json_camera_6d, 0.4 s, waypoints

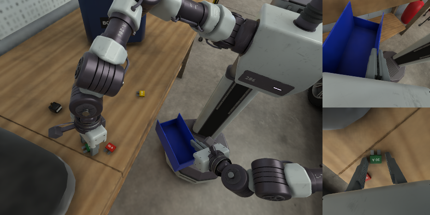R -234 128 558, -27 66 70, -69 -64 33, 46. L 119 128 661, -41 -31 86, 91 -26 33, 2. Camera 1512, 14 -57 -81
{"right": {"position": [-0.234, 0.128, 0.558], "rotation": [-0.670, 0.394, -0.629, -0.691, -0.641, 0.334], "gripper": 0.046}, "left": {"position": [0.119, 0.128, 0.661], "rotation": [-0.118, -0.914, -0.389, 0.906, -0.259, 0.334], "gripper": 0.002}}

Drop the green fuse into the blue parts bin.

{"right": {"position": [-0.234, 0.130, 0.559], "rotation": [-0.670, 0.395, -0.629, -0.692, -0.640, 0.334], "gripper": 0.036}, "left": {"position": [0.119, 0.129, 0.660], "rotation": [-0.117, -0.913, -0.390, 0.906, -0.259, 0.334], "gripper": 0.000}}
